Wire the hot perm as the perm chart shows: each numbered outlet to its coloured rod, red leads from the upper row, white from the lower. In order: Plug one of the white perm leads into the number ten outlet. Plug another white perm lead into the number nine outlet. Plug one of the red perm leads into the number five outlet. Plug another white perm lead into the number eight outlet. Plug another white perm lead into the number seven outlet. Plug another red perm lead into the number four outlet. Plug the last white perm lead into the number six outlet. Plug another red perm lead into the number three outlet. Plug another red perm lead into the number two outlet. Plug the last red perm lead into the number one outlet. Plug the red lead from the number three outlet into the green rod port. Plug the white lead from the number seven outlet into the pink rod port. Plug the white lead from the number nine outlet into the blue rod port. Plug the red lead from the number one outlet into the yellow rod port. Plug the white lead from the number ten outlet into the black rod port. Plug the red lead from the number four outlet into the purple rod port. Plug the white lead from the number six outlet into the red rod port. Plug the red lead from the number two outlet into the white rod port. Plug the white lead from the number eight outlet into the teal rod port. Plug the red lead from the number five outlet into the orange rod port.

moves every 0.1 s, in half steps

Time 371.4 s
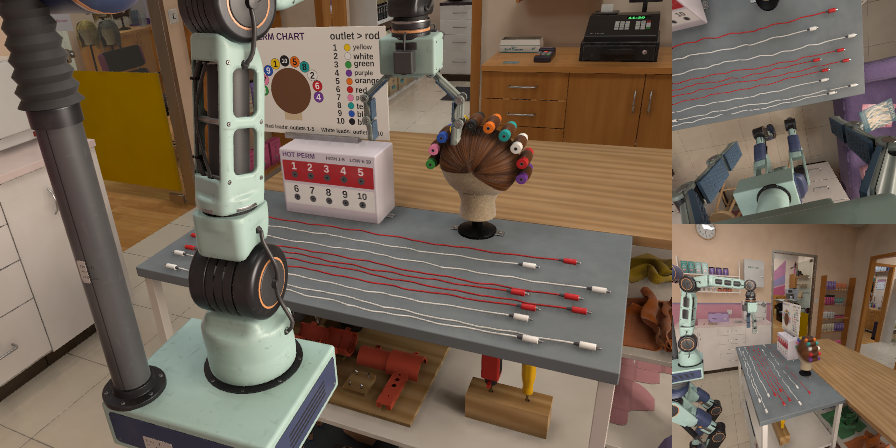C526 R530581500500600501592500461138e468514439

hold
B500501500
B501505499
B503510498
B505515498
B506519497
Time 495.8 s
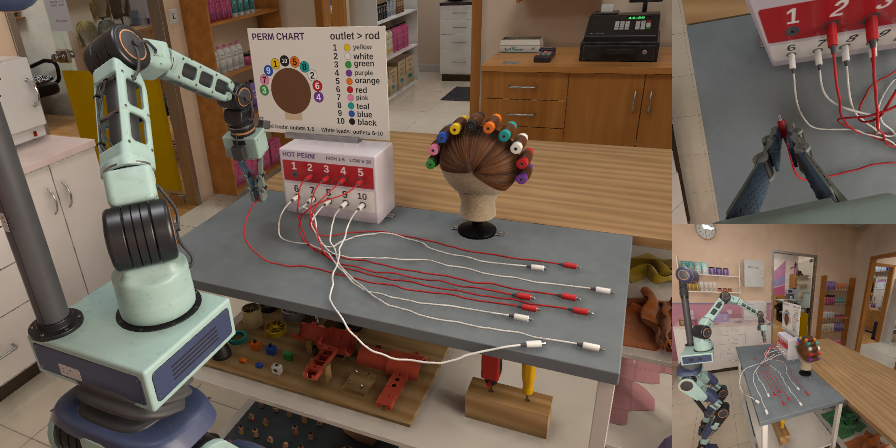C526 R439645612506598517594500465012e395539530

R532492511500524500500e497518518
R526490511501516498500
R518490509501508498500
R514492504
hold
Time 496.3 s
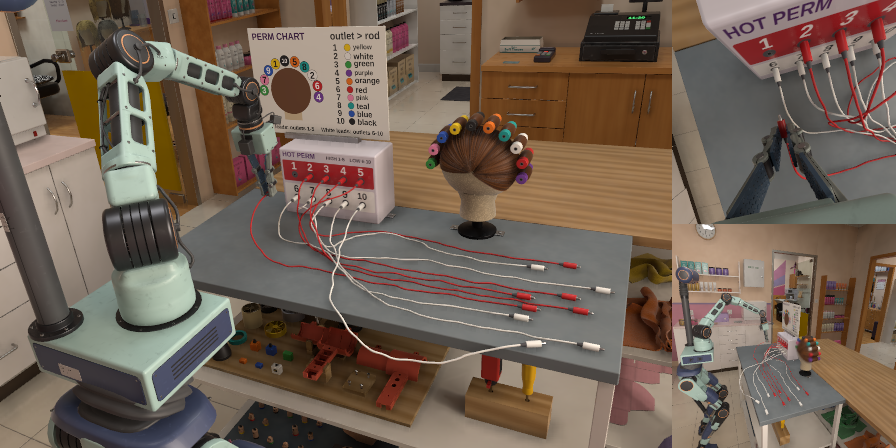C526 R445642614509598516589500455012e396542533

hold
hold
hold
R500500500499500502500
hold
hold
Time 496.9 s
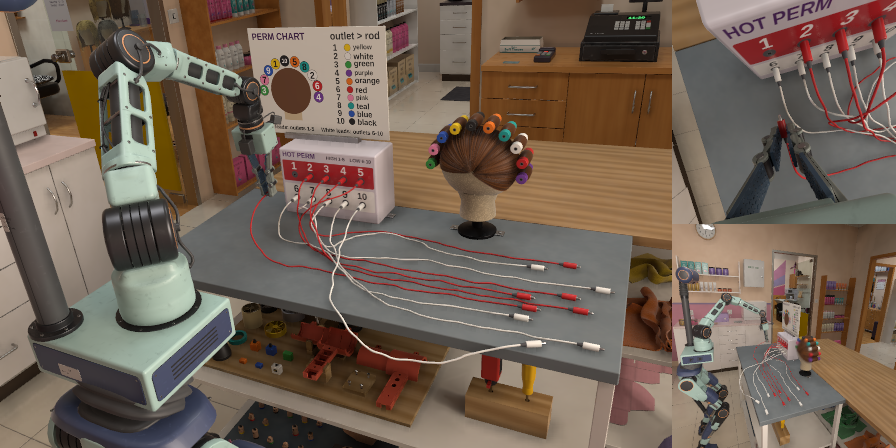C526 R445642614508598516589500455012e396542533

hold
R512494516
R528490534
R536492545
R537492549
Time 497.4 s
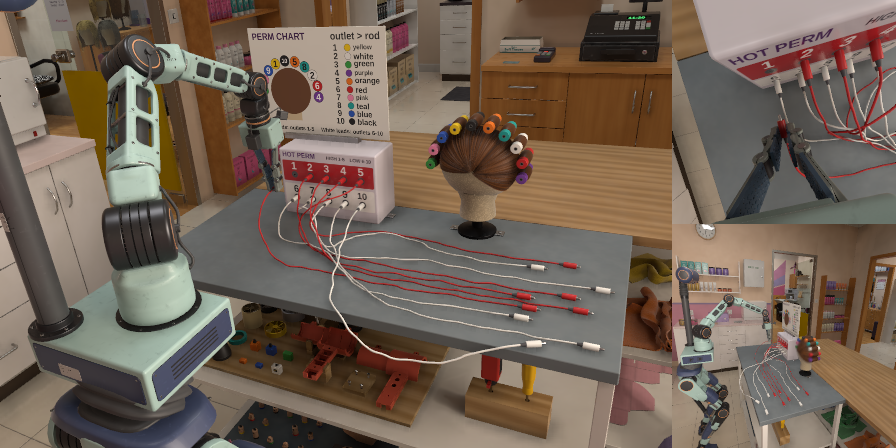C526 R449641620508599515589500455012e400546538

R531494547
R524498542
R518500534
R514500526
R511500520
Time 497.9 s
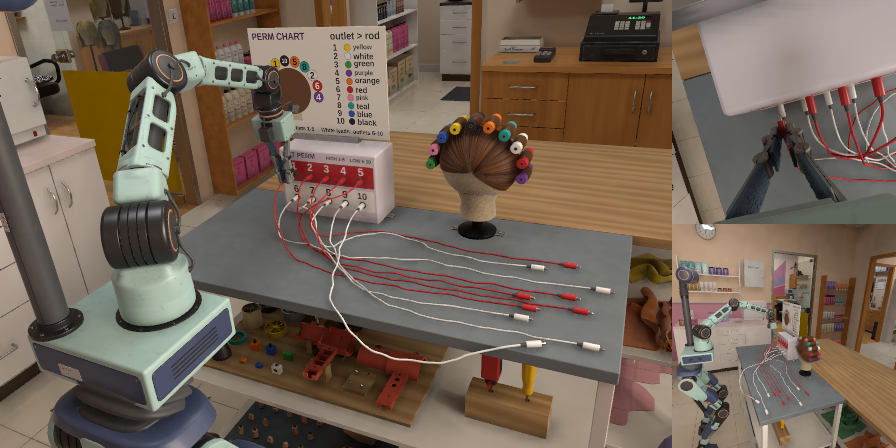C526 R456640630508598515589500455012e407555545

R508500517
R508500517
R507500514502500501500
R507500514
R508500517504500499500
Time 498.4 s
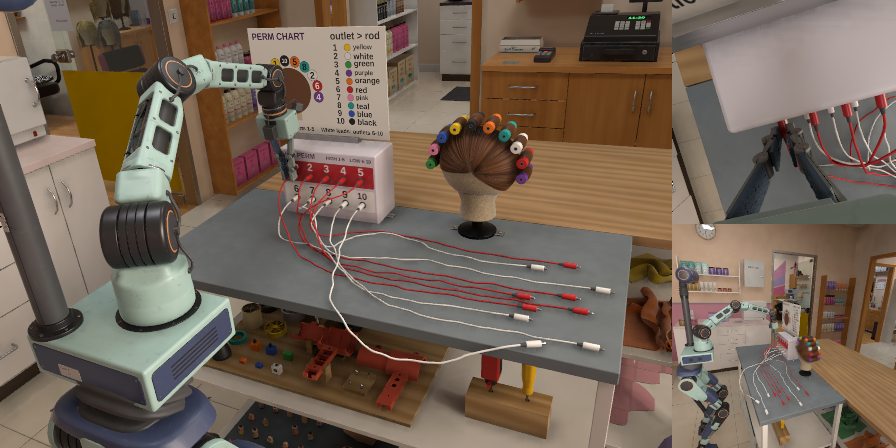C526 R458640634508598516589500455012e411558547

R509500519
R511500521505500497500
hold
R507498514
hold
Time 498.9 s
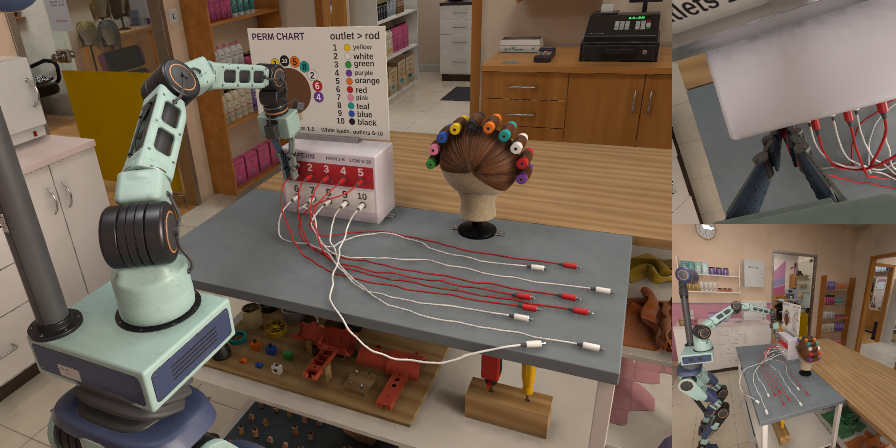C526 R458640635508598516589500455012e412560548

hold
R504500509502500499500
R501500504500500500510
R501500502
hold
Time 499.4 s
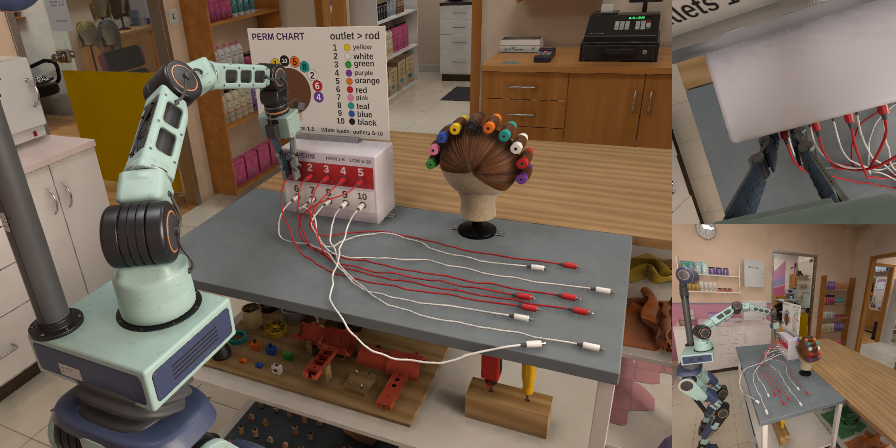C526 R459640636508599515589500455022e412560548

hold
R498498499
hold
R500500500
hold
hold
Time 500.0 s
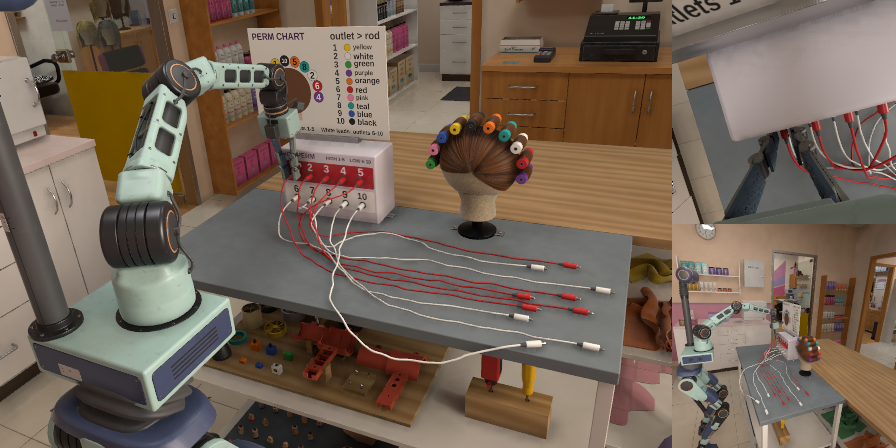C526 R458640636508598516589500455022e412560548

R499474489
R500446475502500499500e481460476
R512430456505500497500e477442463
R524434440505500497500
R540442428505500497500
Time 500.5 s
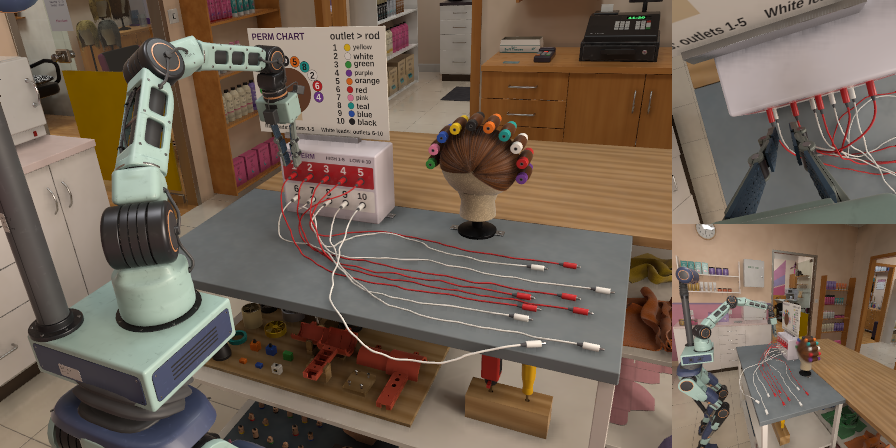C526 R462625625509598520589500455022e408548540

R551454418503500497500
R557470416503500497500
R561478417505500497500
R563484417505500497500
R563490417505500497500e514464456
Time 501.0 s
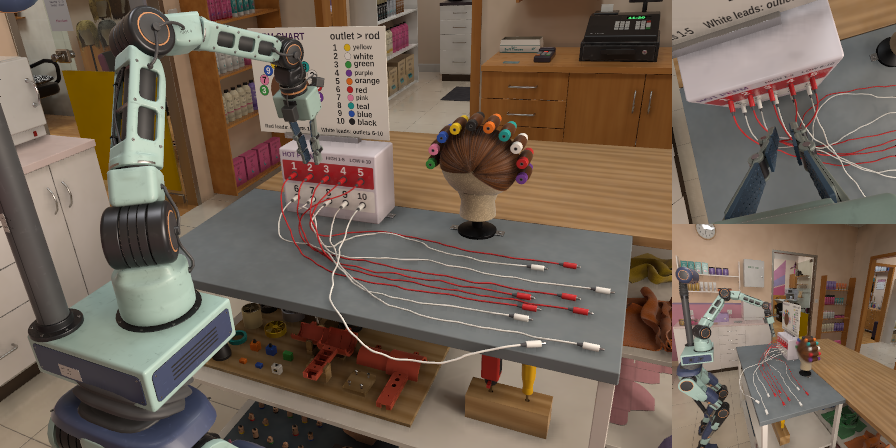C526 R478618602512596525589501455022e411532524

R565496418503500497500
R567496418503500497500
R568498421505500497500
R568498421505500497500
R567498420505500497500
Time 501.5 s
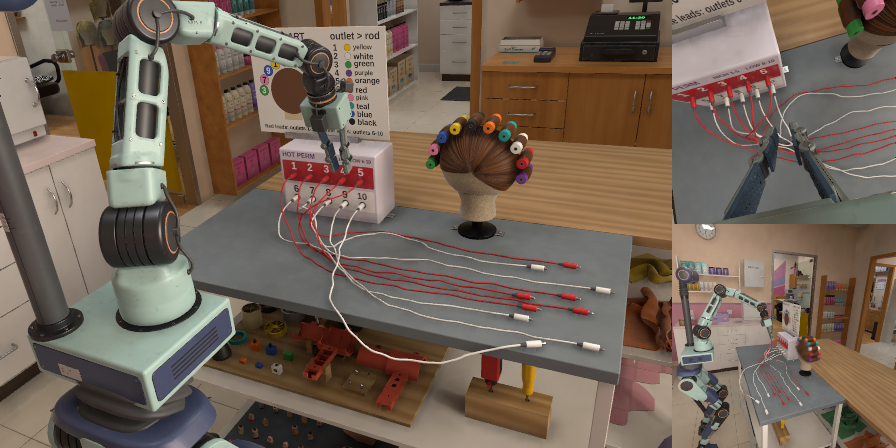C526 R495618581514594530589501455022e418524512

R563496426505500497500
R559492433503500497500e519490476
R547486446503502497500e513494483
R529482468
R517480482501500498500
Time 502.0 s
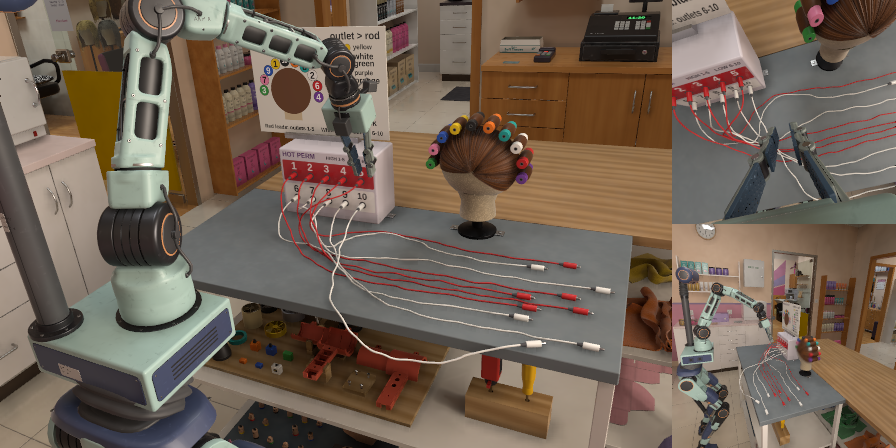C526 R509614565516593533589500455022e423521505

R508486494
hold
hold
hold
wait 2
B500498500
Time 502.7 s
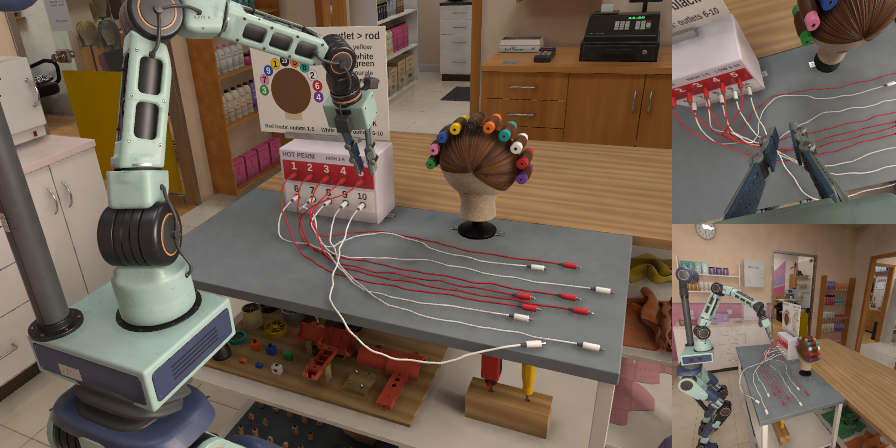C526 R509613565517593533589500455022e423521505

B500495500
B500491500
B500488500
B500484500
B500481500
